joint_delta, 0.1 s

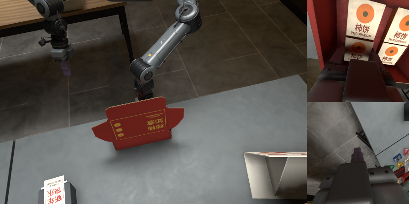R joints 113 40 -112 107 -72 0 66, 537 -210 1091, 28 -1 -96, 96 0 28, 0. L joints 81 15 -104 59 -69 -5 154, 604 144 879, 10 3 -99, 32 -95 0, 72. Torso joints 474. Base. Camera 1287 324 1861, -61 -14 -78, -12 99 -8

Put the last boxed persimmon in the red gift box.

R500500500500500500500501 L492494498486508500493513 B500500500
